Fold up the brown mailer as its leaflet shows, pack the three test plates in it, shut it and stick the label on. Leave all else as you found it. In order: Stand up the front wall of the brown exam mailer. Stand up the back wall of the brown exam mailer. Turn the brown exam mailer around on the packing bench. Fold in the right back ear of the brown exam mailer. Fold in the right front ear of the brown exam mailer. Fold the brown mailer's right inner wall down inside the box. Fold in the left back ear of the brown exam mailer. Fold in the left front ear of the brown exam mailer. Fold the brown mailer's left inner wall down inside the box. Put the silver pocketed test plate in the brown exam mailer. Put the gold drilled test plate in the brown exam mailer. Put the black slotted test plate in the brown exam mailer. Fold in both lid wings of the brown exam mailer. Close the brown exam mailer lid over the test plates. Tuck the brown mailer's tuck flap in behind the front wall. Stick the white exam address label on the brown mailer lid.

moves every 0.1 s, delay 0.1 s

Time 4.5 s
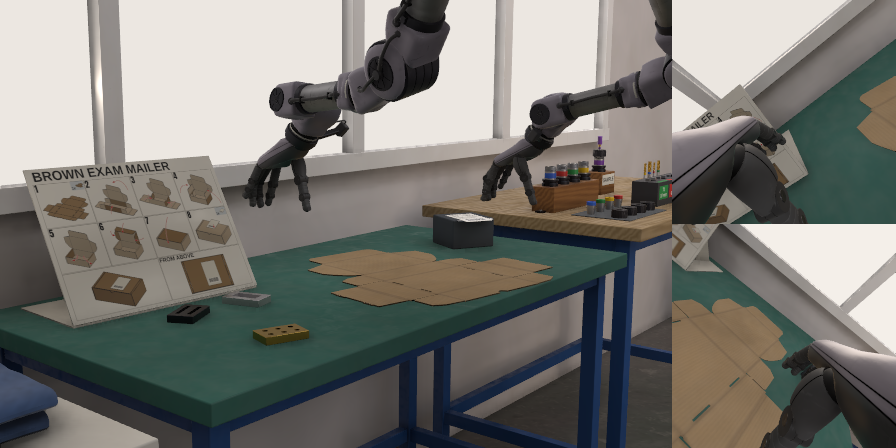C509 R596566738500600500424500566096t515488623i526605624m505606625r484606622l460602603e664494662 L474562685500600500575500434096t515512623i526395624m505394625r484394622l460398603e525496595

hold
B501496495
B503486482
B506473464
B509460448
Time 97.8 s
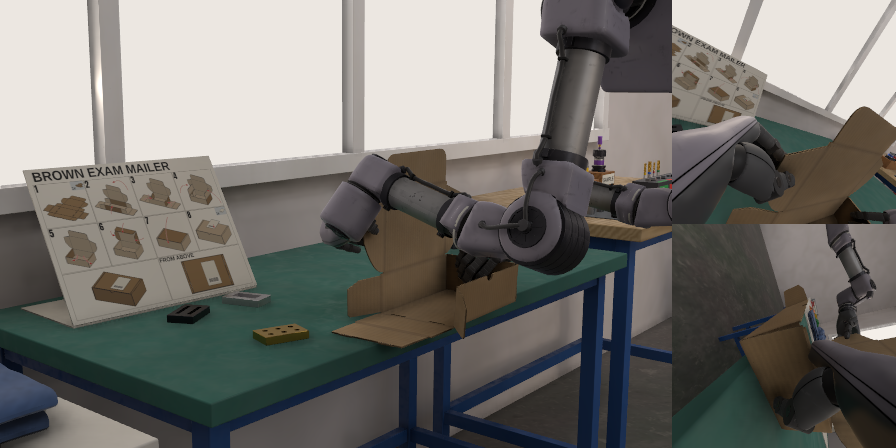C509 R568601677447581524447490416003t516541621i522559624m505560624r488560621l469561609e658555628 L514566633557542570574510434000t515459624i521447625m505448624r489449621l471450609e566550528

hold
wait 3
R500502497503501505500t503526487i499485494m500493496r500497499l499498500
R501503496505502508500l499498500
R502505496507502509500l499498499
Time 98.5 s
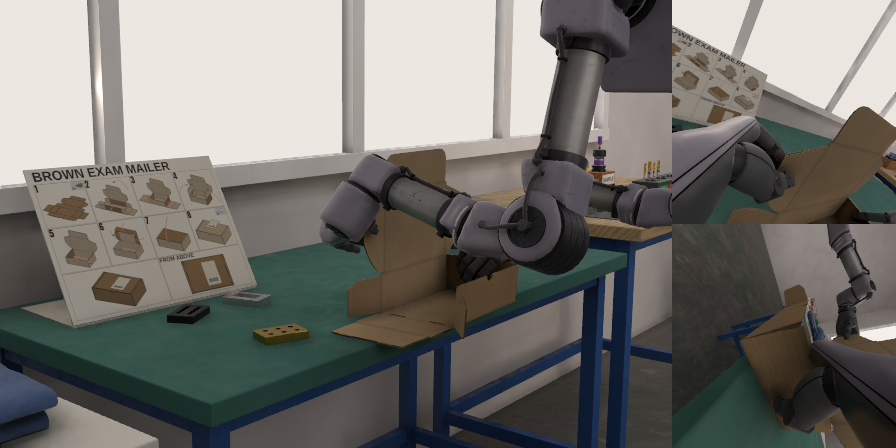C509 R568601676444578527446490417003t516541622i522559624m505559624r488560621l469561609e660555626 L514566633557542570574510434000t515459624i521447625m505448624r489449621l471450609e566550528

R502507495508501509500t503526487l499497499
R503510495509500510500t503528485i499484493m500494497
R503512495509500511500l500499500
R504513494508500510500
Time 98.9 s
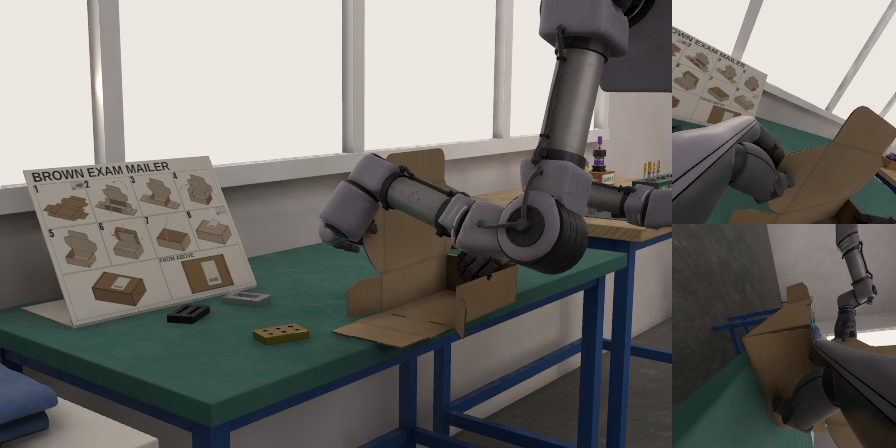C509 R568600677440573532445491417003t518541622i522559624m505560624r488560621l469561609e662554624 L514566633557542570574510434000t515459623i521447625m505448624r489450621l471450609e566550528

hold
hold
hold
R502508495501498501500 L505504497
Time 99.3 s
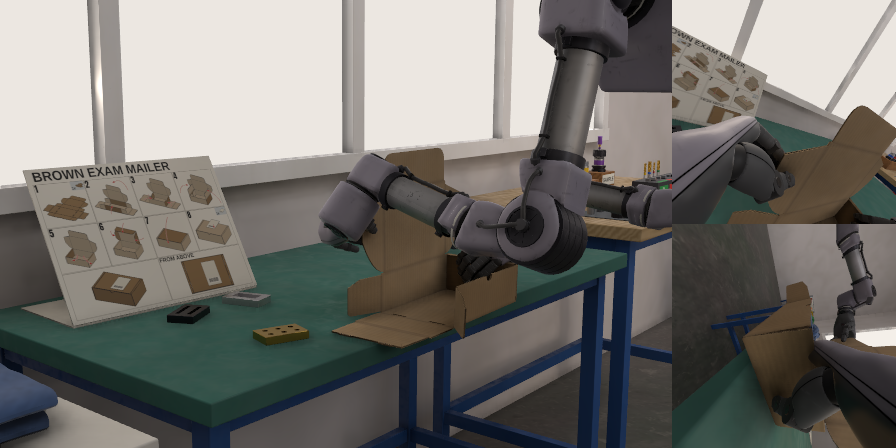C509 R568600677440573532445491417003t518541622i522559624m505560624r488560621l469562609e662554624 L514566633557542570574510434000t515459623i521447625m505448624r489450621l471450609e566550528

R502504496496499495500t501521490i499488495m500496498r500497499 L505501497t501476489i499517492m500509496
R501502496498500497500t501507497i500496498m500499499r500499500l500499500 Lt500491497i500506498m500503499r500501500
R501502496501500501500t501500500i500501500m500501500r500501500l500501500 Lt501500500i500499500m500500499r500500499
Rt501500500 Lt501500500m500499500r500499500l500499500
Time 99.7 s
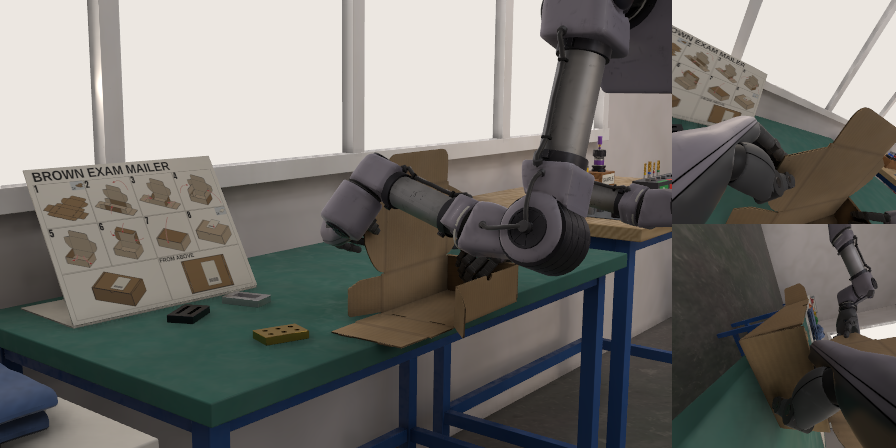C509 R568601676446579527445491417006t517539622i522560624m505560623r488560621l469561609e659555625 L515566632557543570574509434000t515461624i521446625m505448625r489449621l471450609e567551528

Rt501500499i500501500m500501500r500502500l500502500 Li500499500l500498500
Rt501500499i500501500m500502500r500502500l500502500 Lt500500499i500499500m500499500r500499500
Rt501498499i500503500m500503500r500504500l499504500 Lt500502499i500497499m500497499r500497500l499496500
Rt501497500i500504500m500503500r500504500l499504500 Lt500507500i501493500m500491500r499492500l499495500
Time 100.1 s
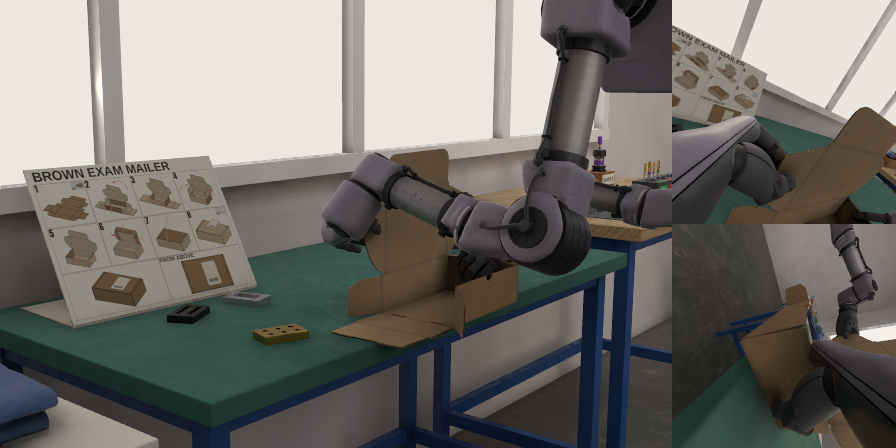C509 R568601676445578528445491417010t518537622i522562624m505562623r488563621l468564609e659555625 L515566632557543570574509434003t515462624i521444625m505446624r489447621l471448609e567551528

Ri500503500 Lt500511500i501489500m500489500r499492500l497487500
Rt500496501 Lt500509501i501491501m500490501r499488500l498490500
Rt498495502i500501501m500502501r500501500l500501500
R500502500500500500500t497494502i500502501 Ll499494500
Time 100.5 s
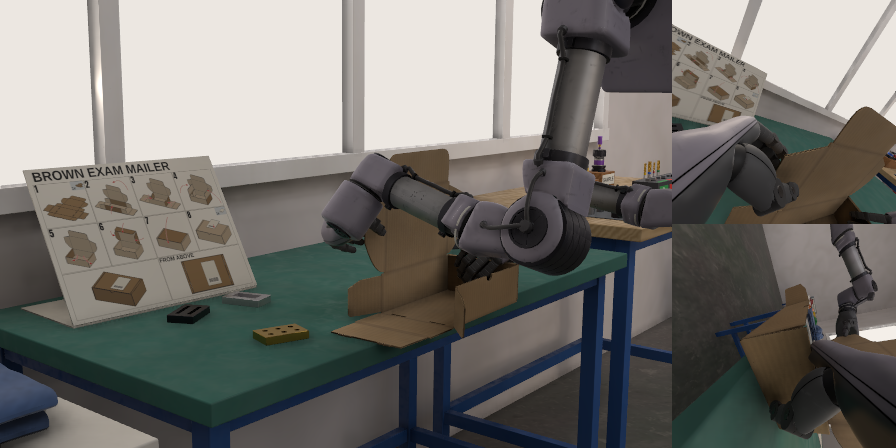C509 R568601676444578528445491417017t518532623i522565624m505565624r488566621l468567609e660555625 L515566632557543570574509434024t515473624i522433625m505434625r488435621l468436609e567551528

hold
Rt499497501m500501501
R501501499t499498501
hold
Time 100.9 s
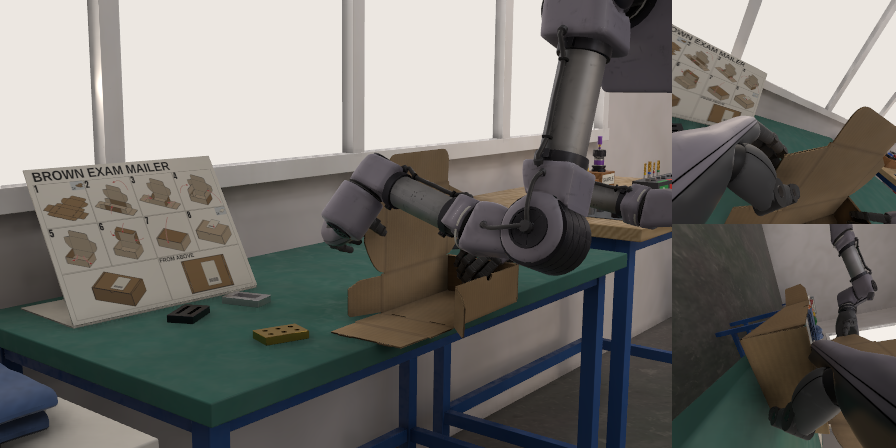C509 R568601676445579528445490417024t515527624i522566625m505567625r487567621l468568609e659555625 L515566632557543570574509434025t515473625i522433625m505433625r487433621l468432609e567551528

hold
hold
R500498500499500499500t500499500i500502500m500501500r500502501l500501500 L498499498t500501500i500499500m500499500r500499500l500499500
R499482501492498494500t500498500i500503500m500503500r500503501l500502500 L490494488t500503500i500497500m500497500r500497500l500498500
R497462502484497488500t500499500i500501500m500501500r500501500l500501500 L481490477500501502500t500501500i500499500m500499500r500499500l500499500
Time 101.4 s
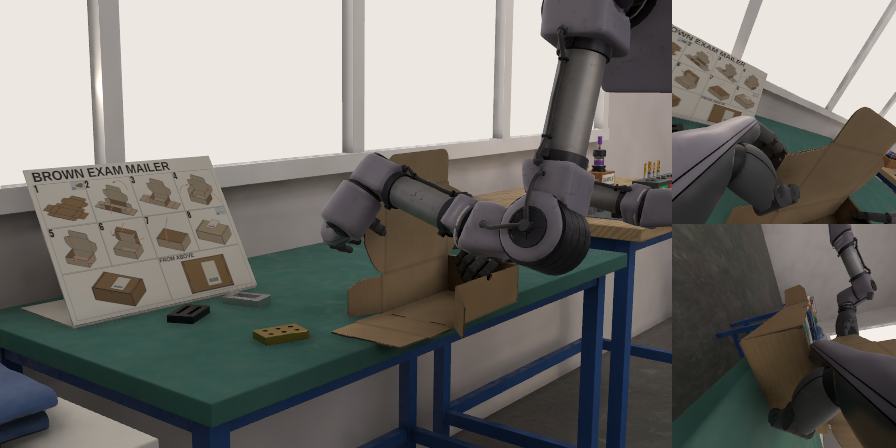C509 R569598675447582523446489417027t515526625i522568625m505568625r487568622l467569609e658555627 L514565631557543570574509434027t515474625i522432625m505432625r487432621l467431609e565549526

R494448504476496484500 L476494474501505509500t500504500i500497500m500497500r500497500l499497500
R493447502473496483500t500503500m500498500r500498500l500498500 L475502479501510517500t500501500i500499500m500499500r500499500l500499500
R490462492476496489500i500501500m500499500r500497500l501497500 L479511487502514525500t500504500i500496500m500496500r500496500l499496500
R484481478480496497500t501509498i500497499m500498499r500495500l501495500 L481518491502518532500t500501500i500499500m500499500r500499500l500499500
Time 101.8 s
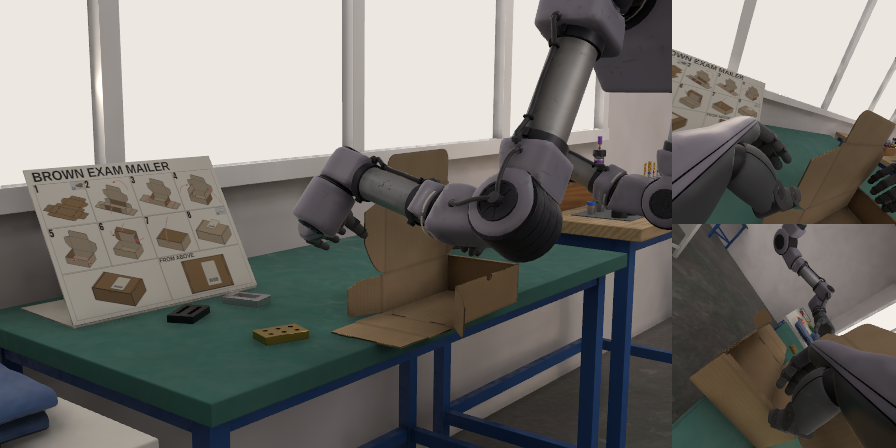C509 R566579674465593492446473420025t515528625i522568625m505567625r487567622l468567609e648555642 L504566622555555563561525425033t515477625i523429625m505429625r487429621l467429609e552542518

R478500465484496504500t500502500i500499500m500499500r500499500l500499500 L483522491502519534500t500504500i500496500m500496500r500496500l499496500
R475512462487497506500t500502500i500497500m500496500r500497500l501498500 L483523492502520535500t500501500i500499500m500499500r500499500l500499500
R475530466491498504500i500498501 L483523493502520535500t500504500i500496500m500496500r500496500l499496500
R481542475494499501500i500497500m500497500r500498500 L484523493502519534500t500501500i500499500m500499500r500499500l500499500
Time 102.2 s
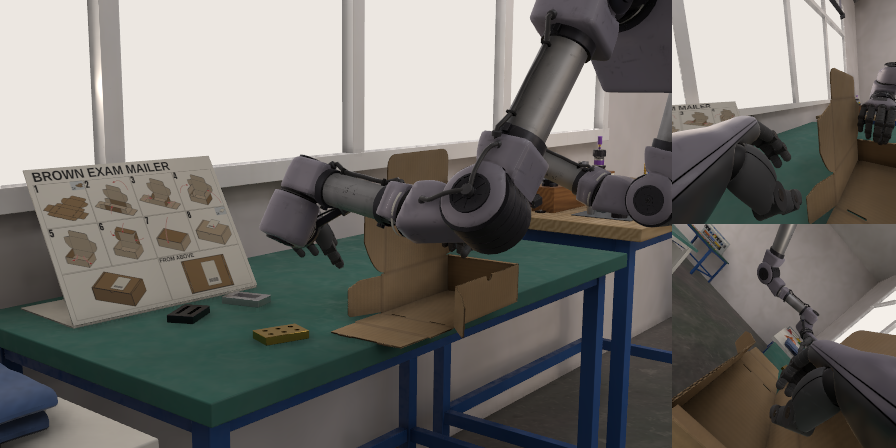C509 R557584659461588473451455425018t515531624i522565625m505564625r488563622l468564609e641554635 L496576618538576552520548415039t515480625i523426626m505426625r487426621l466425609e545541524

R489532485t500501500i500501500m500500501 L484524493502520535500t500504500i500496500m500496500r500496500l499496500
R497512495t500507498i500498499m500499500 L485523494502518533500t500506500i501495500m500495500r500495500l499495500
Rt499500500i500500501m500499500 L491514497501512521500
Rt500503499i500498500m500498499 L497506498
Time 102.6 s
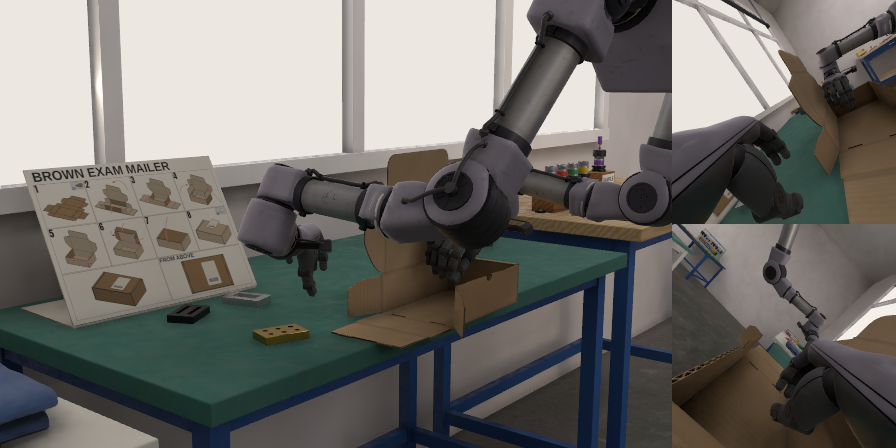C509 R554592655461587470452453426013t515535623i522564625m505562625r488562622l468564609e638553633 L489585615514586548478550416050t515485625i523421626m505421625r486421621l465420610e541541531

Rt501506498i500496499m500497499 Lr500499500
Rt500497501i500498500m500501500
Rm500501500
Rm500501501
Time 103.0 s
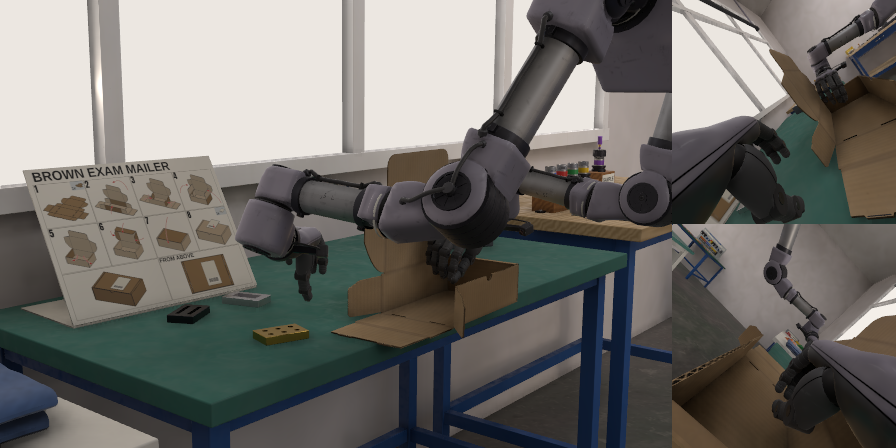C509 R554592655461587470452453426013t515533624i522562625m505562625r488562622l468564609e638553633 L489585615514587548477550416052t515487624i523420625m505420625r486420621l465419610e541541531

R499500501t500498500
hold
hold
hold
